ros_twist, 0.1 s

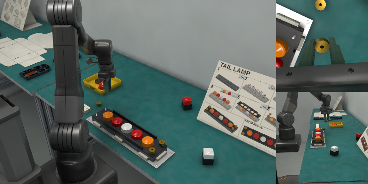R 432 217 115, 0 0 -100, 87 49 0, 25. Base. Camera -335 -735 902, 60 58 -55, 69 -73 -2

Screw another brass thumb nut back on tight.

twist: {linear: {x: -0.083, y: -0.071, z: 0.016}, angular: {x: 0.00, y: 0.00, z: 1.93}}
gripper: {position: 0.000}
cmd_vel: {linear: {x: 0.000, y: 0.000}, angular: {z: 0.00}}
